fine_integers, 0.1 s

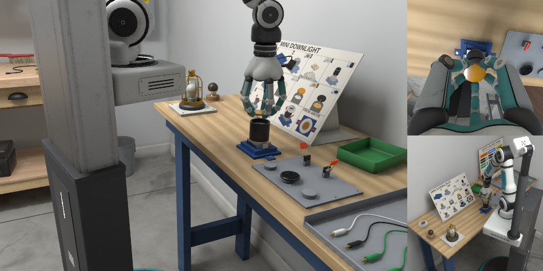R 343 -208 122, 0 0 -100, -87 -49 0, 42, tips 0 -29 147, 26 -9 147, 16 23 147, -17 24 146, -28 -9 147. Base. Camera -349 -864 405, 56 75 -36, 80 -60 0
34343,-20814,12247,-27123,15831,42,4160,0,-2881,14678,2647,-867,14696,1649,2279,14719,-1698,2407,14649,-2838,-902,14662,0,0,0

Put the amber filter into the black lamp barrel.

34330,-20822,12257,-27099,15820,33,2686,0,-2404,14486,1928,-583,14397,1225,1599,14443,-1398,1807,14449,-2138,-602,14462,-10,15,1
